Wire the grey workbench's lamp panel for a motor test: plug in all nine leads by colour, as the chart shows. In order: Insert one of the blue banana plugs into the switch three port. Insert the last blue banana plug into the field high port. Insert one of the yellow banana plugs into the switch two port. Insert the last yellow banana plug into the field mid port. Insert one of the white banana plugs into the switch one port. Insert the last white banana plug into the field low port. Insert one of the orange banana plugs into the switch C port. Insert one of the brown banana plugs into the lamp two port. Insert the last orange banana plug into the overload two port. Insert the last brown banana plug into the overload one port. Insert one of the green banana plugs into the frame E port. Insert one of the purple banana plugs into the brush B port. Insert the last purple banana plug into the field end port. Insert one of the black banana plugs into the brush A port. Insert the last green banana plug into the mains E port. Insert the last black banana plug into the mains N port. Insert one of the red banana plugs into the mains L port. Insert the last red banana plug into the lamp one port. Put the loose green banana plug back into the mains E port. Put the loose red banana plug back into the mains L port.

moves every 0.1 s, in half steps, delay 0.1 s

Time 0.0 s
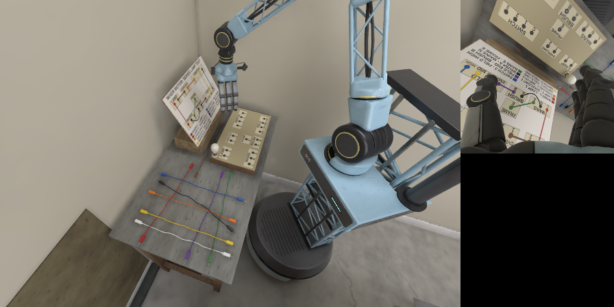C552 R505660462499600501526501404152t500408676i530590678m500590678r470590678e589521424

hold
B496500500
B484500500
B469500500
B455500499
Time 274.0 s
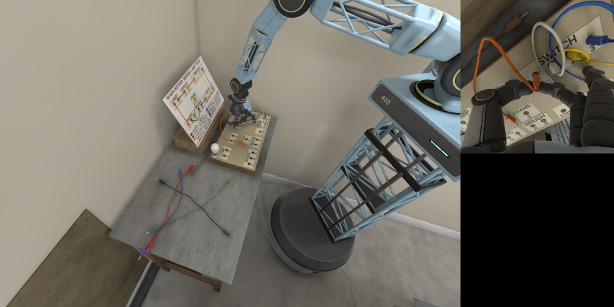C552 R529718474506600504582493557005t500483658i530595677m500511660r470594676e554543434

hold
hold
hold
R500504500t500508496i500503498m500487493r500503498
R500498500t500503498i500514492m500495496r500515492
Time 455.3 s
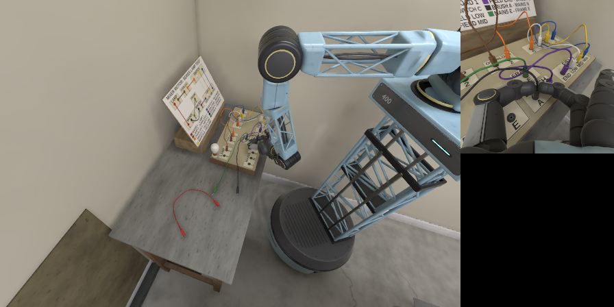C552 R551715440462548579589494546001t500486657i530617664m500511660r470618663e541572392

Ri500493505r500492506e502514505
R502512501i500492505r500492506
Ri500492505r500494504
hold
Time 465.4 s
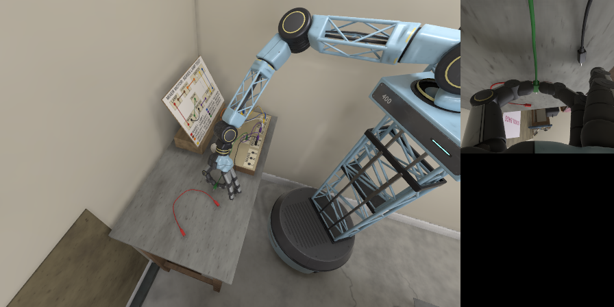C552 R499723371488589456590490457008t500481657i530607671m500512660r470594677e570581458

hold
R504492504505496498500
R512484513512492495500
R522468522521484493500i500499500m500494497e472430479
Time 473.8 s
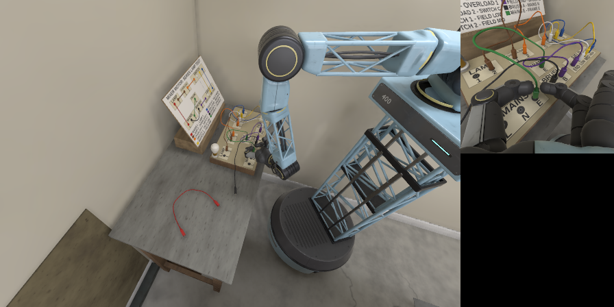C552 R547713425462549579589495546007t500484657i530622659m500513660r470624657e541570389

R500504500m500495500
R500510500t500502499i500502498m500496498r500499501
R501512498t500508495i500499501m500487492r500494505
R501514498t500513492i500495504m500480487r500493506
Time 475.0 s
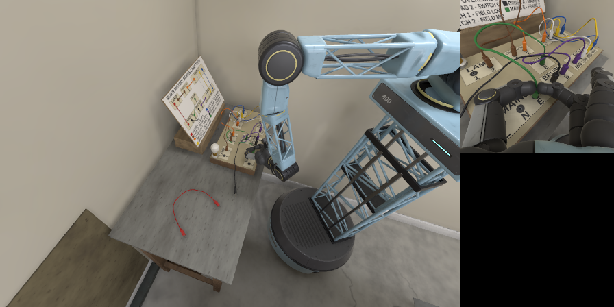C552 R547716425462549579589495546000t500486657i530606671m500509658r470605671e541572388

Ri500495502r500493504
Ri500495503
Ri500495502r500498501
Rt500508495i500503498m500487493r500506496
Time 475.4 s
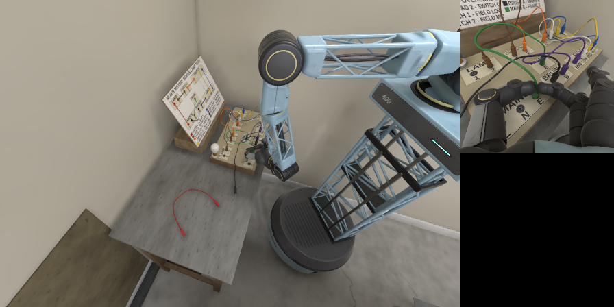C552 R547716425462549579589495546000t500486657i530600674m500509658r470598675e541572388

Rt500498499i500516490m500501499r500519488
Rt500491502i500521487m500512502r500520487
Rt500489502i500519487m500514502r500519487
Rt500489502i500513490m500514503r500512490
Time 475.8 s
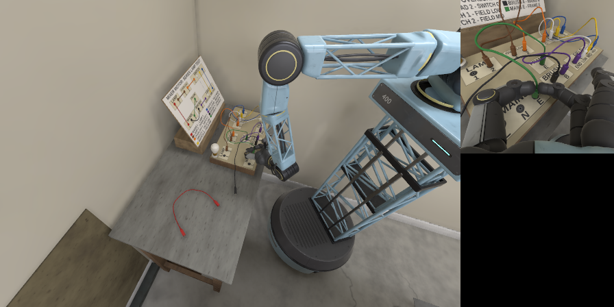C552 R547716425462549578589495546009t500482658i530615665m500514659r470615665e541573388

Rt500494500m500506501
R500498500t500499499m500501500
hold
R500498500m500498500
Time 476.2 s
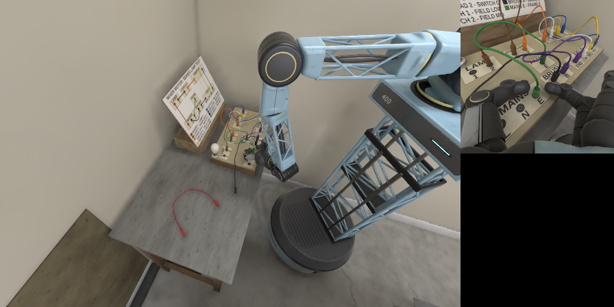C552 R547716425462549579589495546025t500475658i530624658m500523660r470624657e541573388

R500496500r500501500
R502492496
R505490491
R509486482e499492497
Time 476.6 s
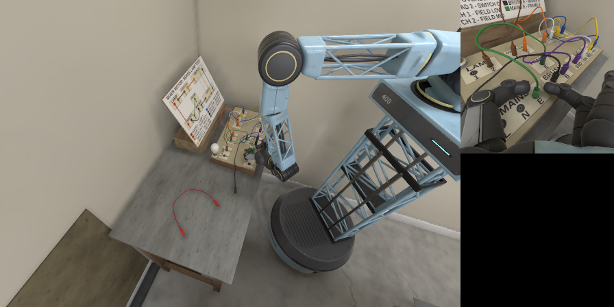C552 R547715425462549579589495546023t500476658i530624657m500522660r470626656e541572387

R513482475
R518474464
R521466454e497478476
R518460446496502498500e497464483
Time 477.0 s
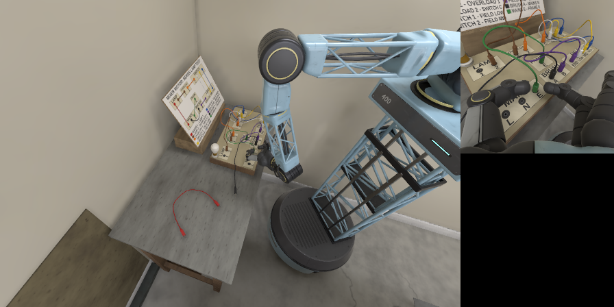C552 R550711419462549578589495546023t500476658i530624657m500522660r470625657e540568384

R512462445491504495500e497450492
R501474449480508490500e502438514
R489490452471512487500e506432546
R472500457462516483500e512420573
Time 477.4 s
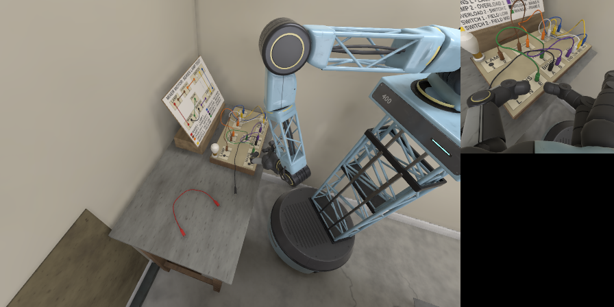C552 R552705408467558575590495543023t500476658i530624657m500522660r470625657e540556387

R465514462455518482500e518428592
R459518461451518482500e525436602
R460518460448518483500e530448605
R460518460447518485500e534458607
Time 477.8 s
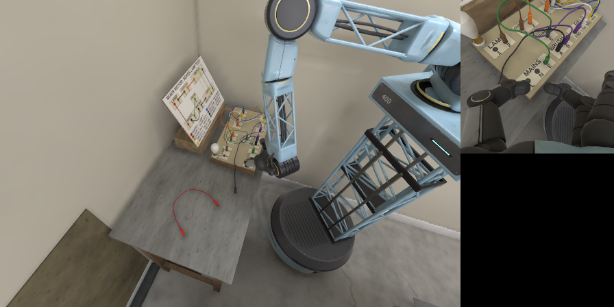C552 R546707398484580557594494534023t500476658i530624657m500522660r470625657e544544405

R461518462446518486500e537474608
R460518464446518486500e538486602
R461518462445518488500e539502600
R459520461446518491500e543518605
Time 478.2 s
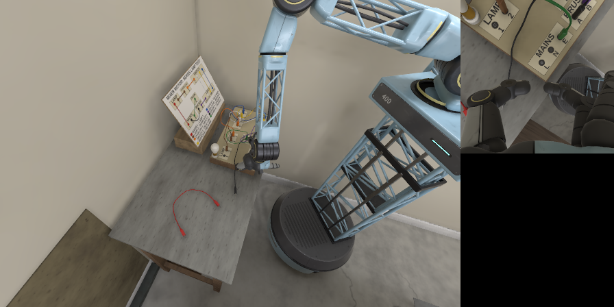C552 R539711389500596528597494523023t500476658i530624657m500522660r470625657e550541424

R459518461445518493500e548538609
R458520463445518494500e556560616
R458518463444518496500e567584624
R462522465445518497500e581612628
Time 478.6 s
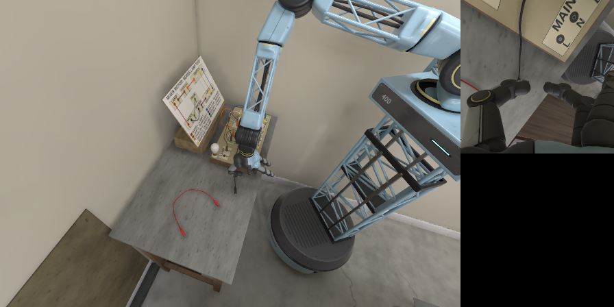C552 R531715380507599492599494513023t500476658i530624657m500522660r470625657e559552445

R463522468449518499500e583620611
R469524473458516499500e571614581
R476524477468512502500e561600558
R487520487479508503500e541572534
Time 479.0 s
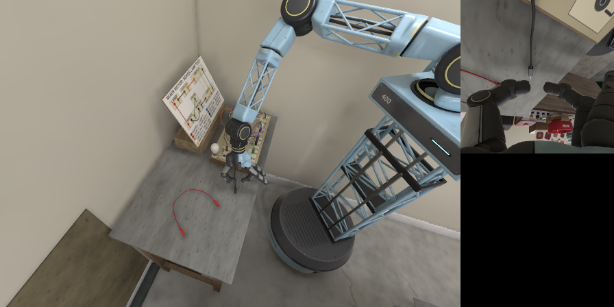C552 R524719373508592462600493504023t500476658i530624657m500522660r470625657e572573462

R496516496e526542520
Re510518507
hold
hold
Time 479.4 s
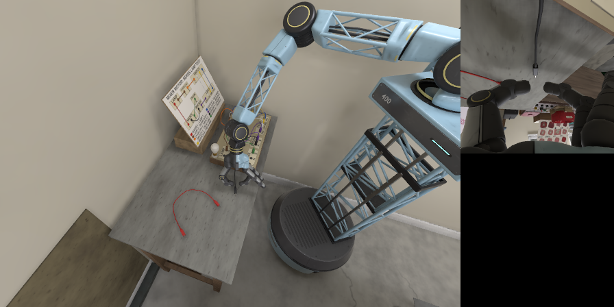C552 R523721371506589456600494502023t500476658i530624657m500522660r470625657e575579464

R500500500
hold
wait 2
R501512498
R501524498
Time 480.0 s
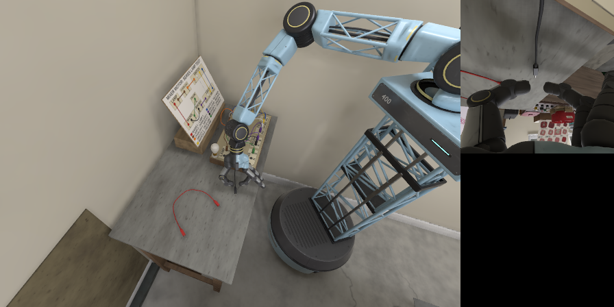C552 R523721371506589456600494502023t500476658i530624657m500522660r470625657e575579464

R503540499500498500500
R500546500
R503544499
R500532500500500500500
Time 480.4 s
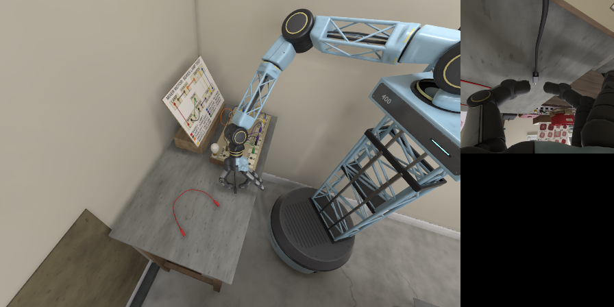C552 R523729371506589456600494503023t500476658i530624657m500522660r470625657e575586462

R500520500
R500512500
R502508501
R502506501
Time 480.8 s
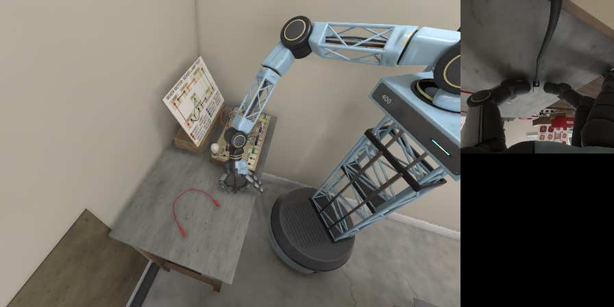C552 R523733371506589455600494503022t500476657i530625657m500522660r470625657e575589461

hold
Rt500500502
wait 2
Rt500502501m500496500
Rt500504501m500495500
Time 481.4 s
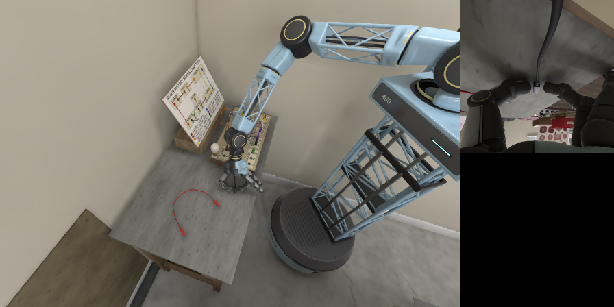C552 R523733371506589456600495503021t500477657i530625657m500521660r470625657e575588461

Rm500495500
Rm500495500
Rt500503501m500495500
Rt500503501m500495500
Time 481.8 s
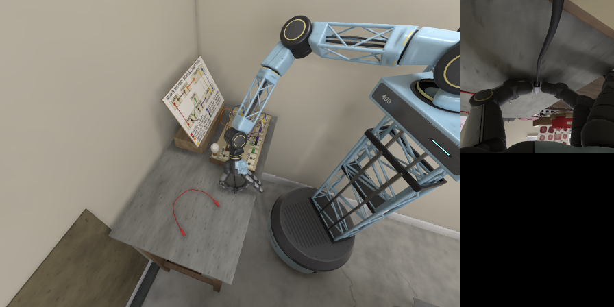C552 R523733371506589456600495503011t500480657i530625657m500515660r470625657e575588461

Rm500495500
R504508500t500500499m500497498
Rt500503498i500494505m500493495r500496503
Rt500506497i500493506m500488492r500492506
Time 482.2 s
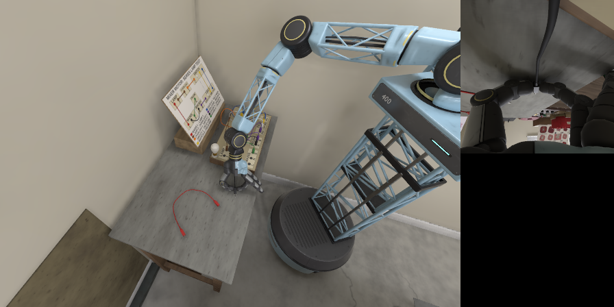C552 R523733371506589456600495503008t500481656i530625657m500512660r470624658e575588461

Ri500493506r500492507
R502504501t500507498i500493506m500488494r500492506
Ri500493506r500492506
Ri500492506r500492506
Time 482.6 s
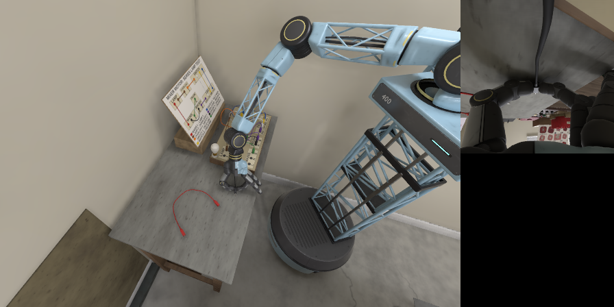C552 R523733371507590456600494503006t500482656i530623659m500512659r470613666e575589461

Rr500492505
Ri500492506r500492505
hold
Rr500494503
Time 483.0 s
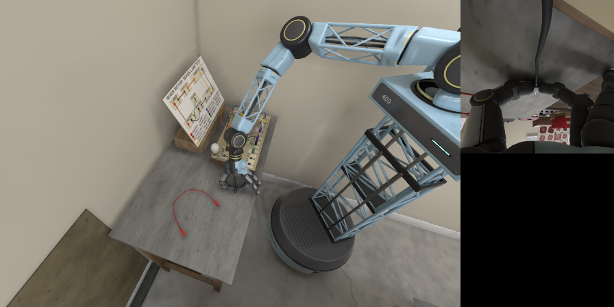C552 R523733371507590456600493503006t500482656i530622659m500512659r470603672e575589461

hold
Ri500492506r500495502
R500502500r500495502
R500496500r500495502
R500484500
R500470500t500507497i500492506r500497501
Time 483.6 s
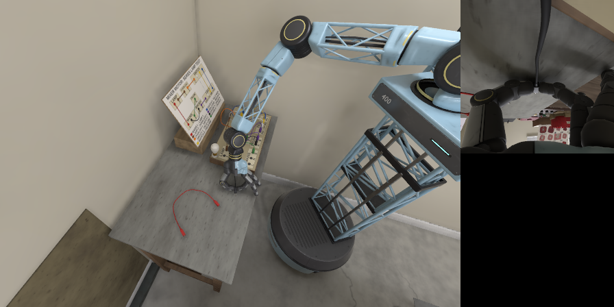C552 R523732371507589456600493503006t500482657i530617663m500512660r470596675e574587461

R500458500i500492505
R500454500t500504499i500492505m500491496
R500462500t500502500i500492505m500495498
R501480498i500492505
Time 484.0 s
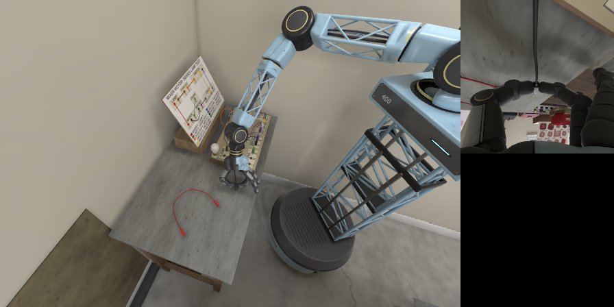C552 R523724371506589456600494503007t500482657i530608669m500512660r470594676e574580463

Ri500492504m500494497
Ri500492504
Ri500493504
hold
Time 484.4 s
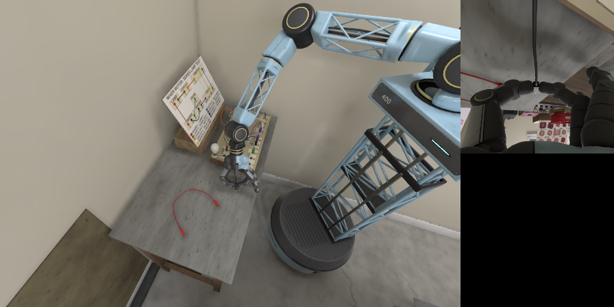C552 R523723371506589456600494503007t500481658i530598674m500512660r470594676e575579463

Ri500496502
hold
hold
R503494504504498500500e495486497
R504486509511496501500e479460485
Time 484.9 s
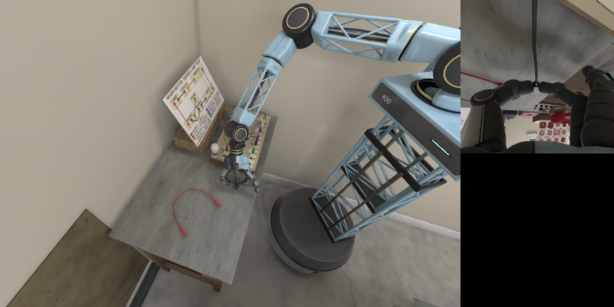C552 R524723372507590456600494503007t500481658i530594676m500512660r470594676e574579463

R509472518521492502500e457418465
R512460524532488503500e439386442
R516450530538486504500t500504498m500493496e438376428
R518446531541486503500t500505497m500491495r500501500e440370414
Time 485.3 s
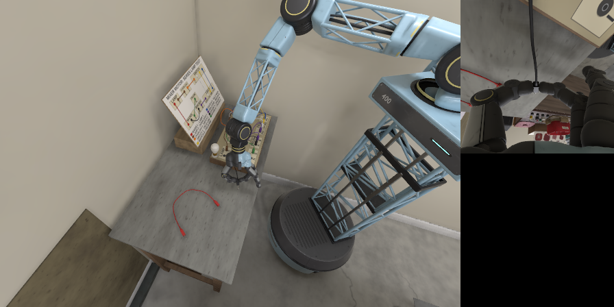C552 R526716376506596474599496509007t500481658i530594676m500512660r470594676e565559454

R518442536545484505500t500506497m500490494e442370397
R520440537549482505500t500507497m500489494e447378383
R520434539552482508500t500507497m500488493e457390382
R522436540552484508500
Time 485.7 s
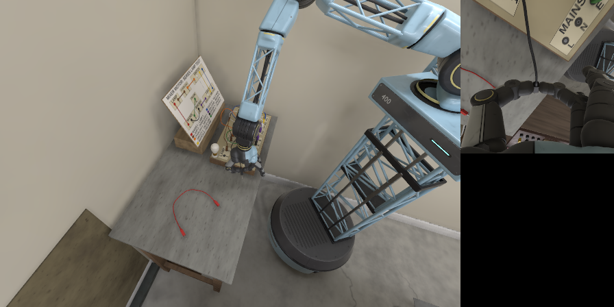C552 R530704385502600506598497520006t500482657i530594676m500512660r470595676e555534433

R521438542551484510500t500508496m500486492
R521444542550484512500e476448401
R525458544551484515500e474476409
R528476548551486515500e470506413
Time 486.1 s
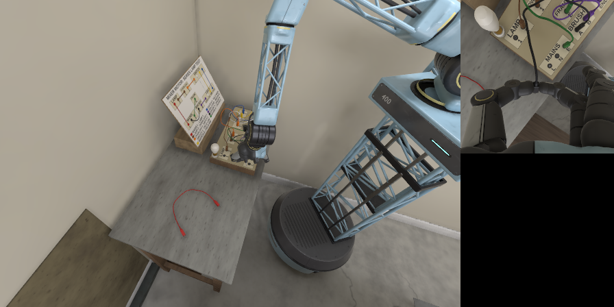C552 R534693394490592537595498530006t500482657i530594676m500512660r470595676e551523414

R531502549550486516500e462542416
R533524550550486516500e457576413
R536538549549484518500e456604415
R536544549546484519500e461624418
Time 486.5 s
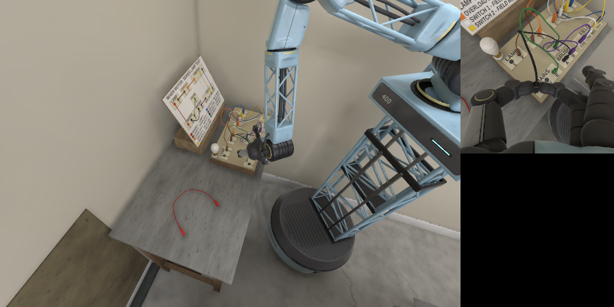C552 R540696405475574562592499539006t500482657i530594676m500512660r470595676e544535398

R532546543540488518500e470626427
R527546536534490517500e479618440
R518544522523494512500
R512540513514496507500
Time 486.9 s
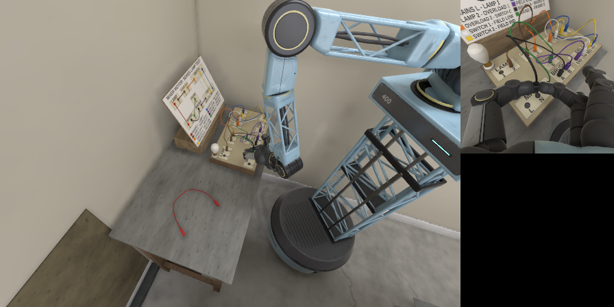C552 R544704413462555574589500545006t500482657i530594676m500512660r470595676e540557386

R506530505t500507497m500487493r500499500
R504522502t500505498i500499501m500491495
R500512500t500503499m500494497
hold
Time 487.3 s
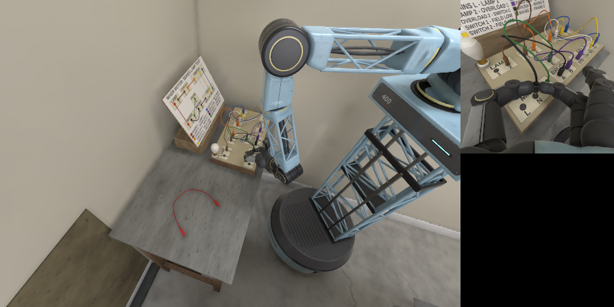C552 R545709414461552576589500546007t500482657i530594677m500512660r470594676e540564384

R502500501m500493497
Ri500501500
hold
hold
R500508500503500499500
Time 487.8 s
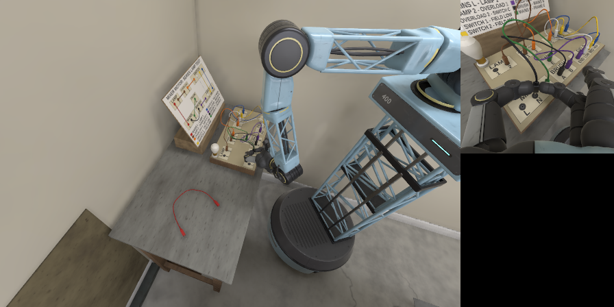C552 R545709414461552576589500546007t500482657i530595677m500512661r470594676e540564384

R501516498504500497500e500518500
R501522498504500497500
R499520502
R499518502501500498500
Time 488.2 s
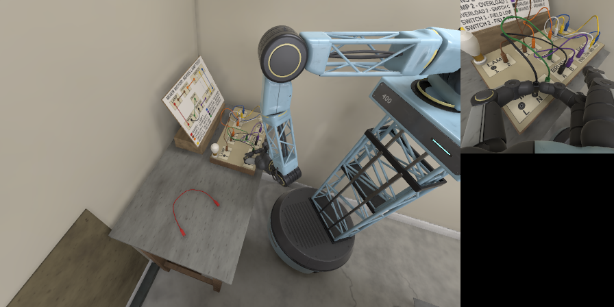C552 R545713414462551577589498546007t500482657i530595677m500512661r470594676e540568383

R497512501
R500510500
R500510500
hold
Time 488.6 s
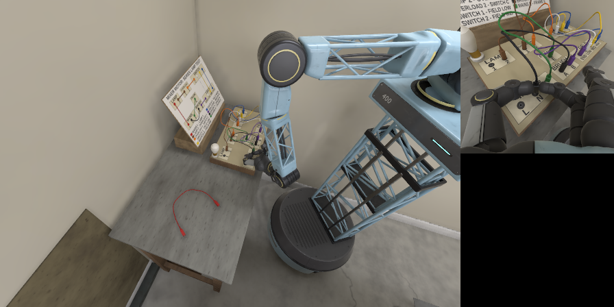C552 R545715414462551577589497546007t500482657i530595677m500512661r470594676e540570382

hold
hold
hold
hold
R500506500
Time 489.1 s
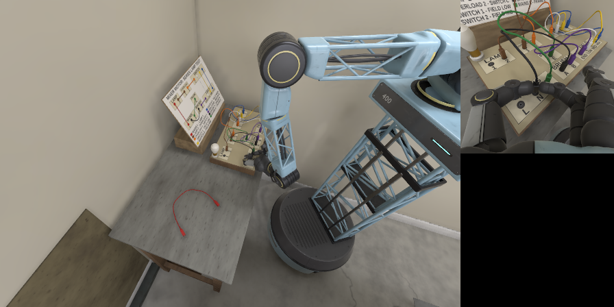C552 R545715414462551577589497546007t500482657i530595677m500512661r470594676e540570382

R501510498
R501514498i500500499m500492496
R501514498t500505498m500491495r500501500e501514503
R500510500m500489494e501512503
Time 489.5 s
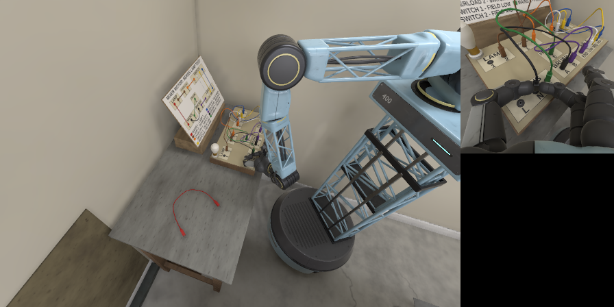C552 R545717414462551577589497546007t500482657i530594676m500512660r470594676e540572382

Rt500506498m500488494e501508503
Rt500507497m500487493
Rt500508496m500486492
hold
hold
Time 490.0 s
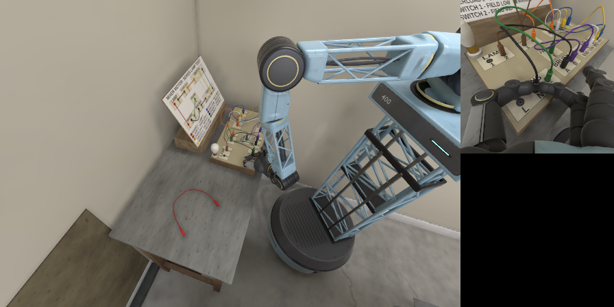C552 R545718414462551577589497546006t500482657i530595676m500512660r470595676e540573382

R500500500t500504498m500493496
R500496500t500500501m500499500
R499484502503500499500t500499500m500501500
R496472504505500498500t500499500
R494472508505500498500t500499499m500501499
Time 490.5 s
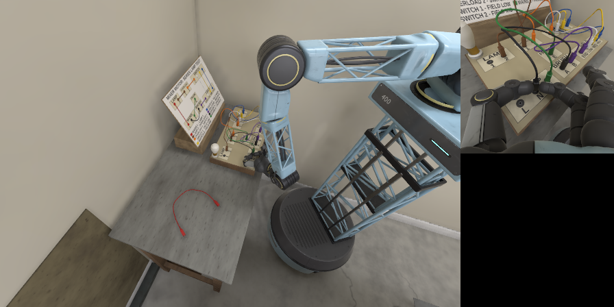C552 R545715414462550578589496546009t500481658i530595676m500513661r470595676e540571382

R492482512505500498500t500498499
Rt500497500i500504498m500503500r500504498
Rt500498500i500516491m500504500r500516492
Rt500500501i500520489r500517491
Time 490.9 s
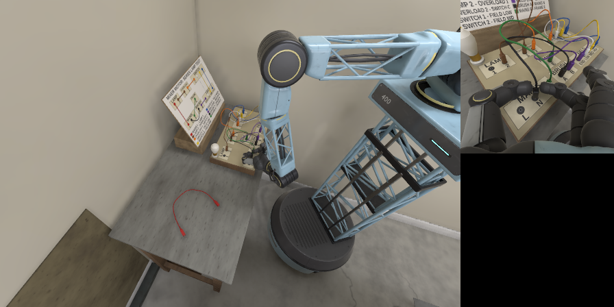C552 R544713416463549579589494546013t500479657i530599674m500515660r470600674e540569381

Ri500517490r500516490
Ri500512492r500512491
Ri500511492r500512491
Rr500509492
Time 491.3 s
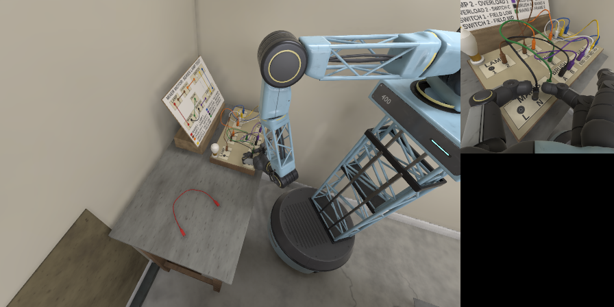C552 R544713416463549579589494546014t500479658i530619662m500517660r470619662e540569381

Ri500505495r500506495
Rt500502500i500502498m500498500
Rt500505500m500495500
R500498500t500505500e501502507
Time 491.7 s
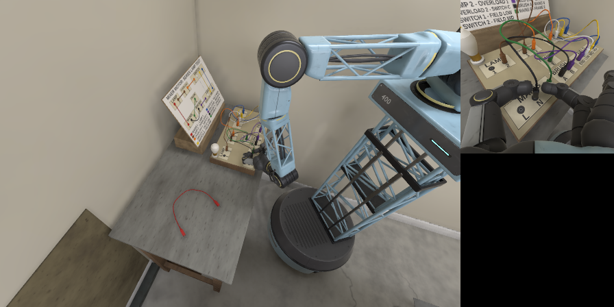C552 R544713416462549579589494546011t500481658i530624657m500516660r470625657e540569381

Rt500505500m500495500
Rt500504500m500495500
Rt500499500m500495500
Rt500502498i500499501m500495497
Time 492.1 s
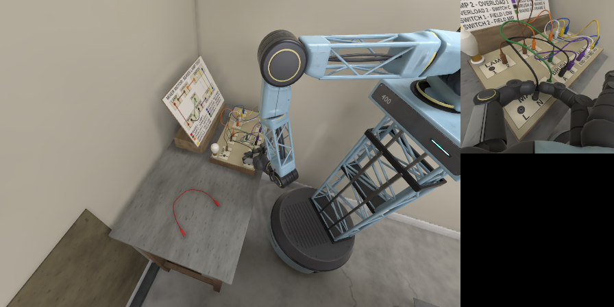C552 R544713415462549579589495546004t500484659i530624657m500512661r470625657e540569382

Rt500509494i500494505m500486491r500496503
Rt500514492i500493506m500479486r500493506
Rt500515491i500492506m500478485r500493506
Ri500492506m500477485r500492506
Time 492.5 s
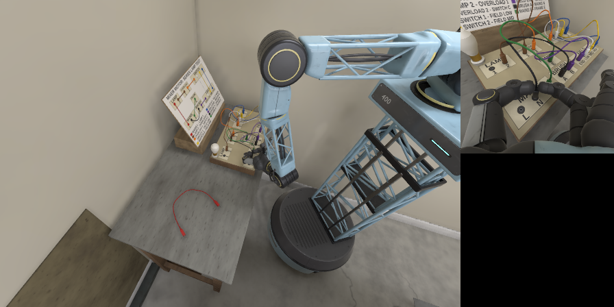C552 R544713415462549579589495546004t500484659i530618662m500511661r470619662e540569382

Ri500492506r500492506
R502502501i500492505r500492506
R502506501t500515490i500492505m500477484r500492505
R502510501i500492505r500492505
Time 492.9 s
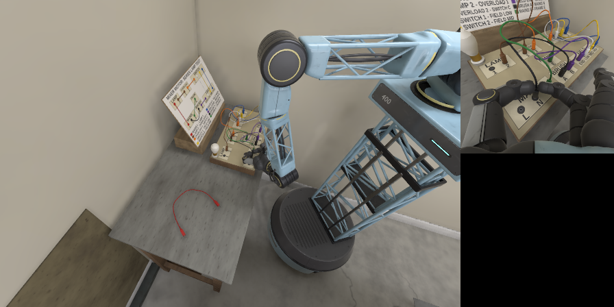C552 R544713416462549579589495546004t500484659i530608669m500511661r470610669e540569382

R500514500i500492505r500493504
R500516500i500492505r500493504
R500520500i500493504r500494503
R500520500
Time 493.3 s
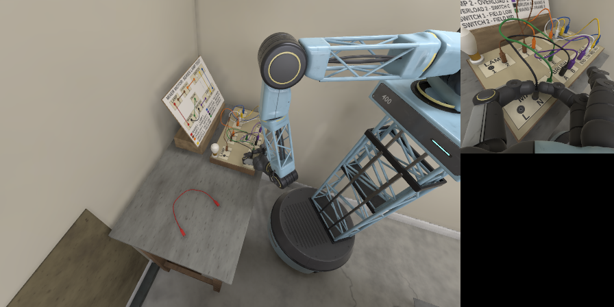C552 R544715416462548579589495546000t500485658i530599675m500509659r470601674e540571381

Rt500514492m500480488r500496502
Rm500480488r500496502
R501506498
hold
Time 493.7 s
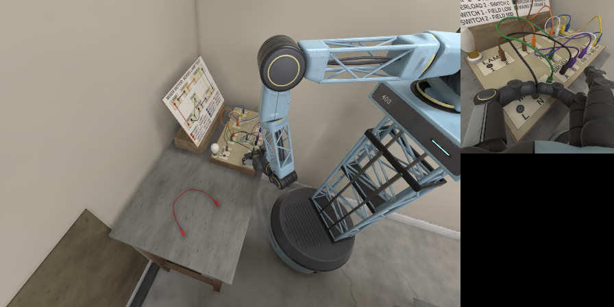C552 R544716416462549579589495546000t500486657i530597676m500509658r470596676e540572381

hold
R500510500
R500514500
hold
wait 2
